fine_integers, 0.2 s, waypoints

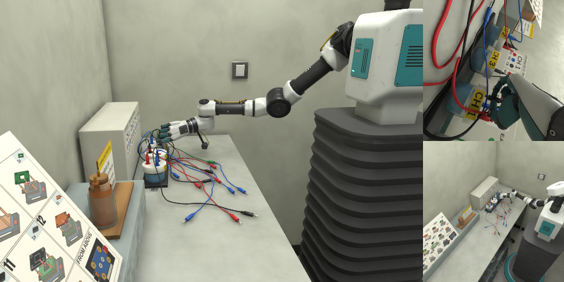R 686 -398 101, 91 -33 -26, 36 93 8, 0, tips 17 38 105, 21 58 108, 7 45 63, -10 43 56, -22 42 51. Base. Camera 599 842 512, -11 -94 -33, -99 12 0
68647,-39800,10122,3967,17980,-1830,0,1715,3754,10538,2091,5781,10803,653,4473,6274,-1008,4338,5597,-2188,4159,5082,0,0,0

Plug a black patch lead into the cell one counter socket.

68448,-40112,8893,4044,18083,-1703,0,2044,5835,9200,2244,3789,9367,652,4569,6191,-1017,4345,5597,-2144,4189,5060,-2,-28,-1
